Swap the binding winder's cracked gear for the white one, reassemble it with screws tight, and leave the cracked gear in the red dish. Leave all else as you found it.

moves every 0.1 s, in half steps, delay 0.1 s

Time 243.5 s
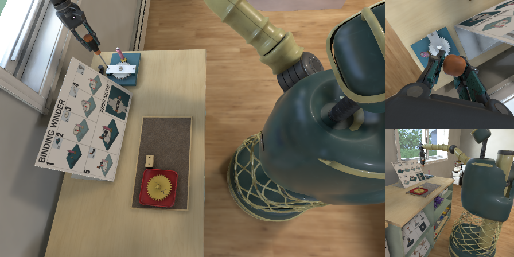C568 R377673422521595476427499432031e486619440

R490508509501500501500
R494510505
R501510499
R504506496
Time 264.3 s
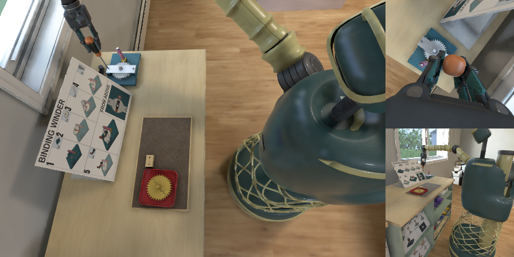C568 R377677423509594468404499471031e492618448

R504506502501554499500
R504506499500552497500
R503506500500534497500
R501506501500514497500
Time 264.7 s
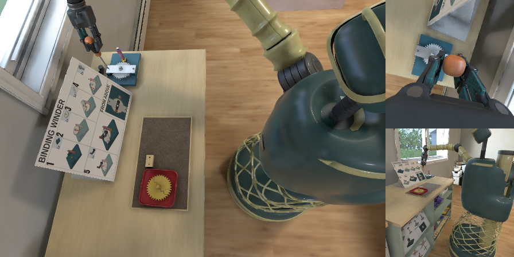C568 R378677423497595468400499505031e499613452

R501506501
hold
R503506500500508497500
R504506499500538497500
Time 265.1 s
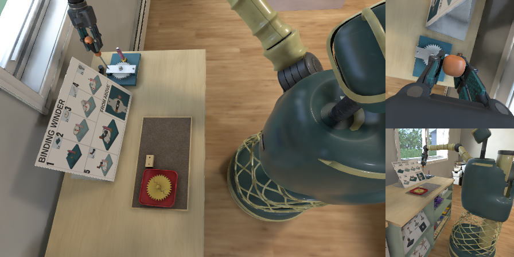C568 R378677423496594467400499508031e500613453

R506506497500568497500
R507506496500582497500e541454500
R504506496500580497500e536452492
R504506499500550497500
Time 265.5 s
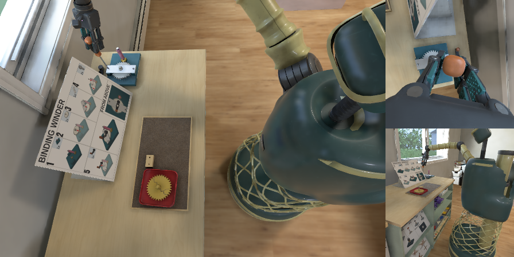C568 R379677422482595473415499553031e507606454

R504506502499520499500
hold
hold
R500504500500494497500
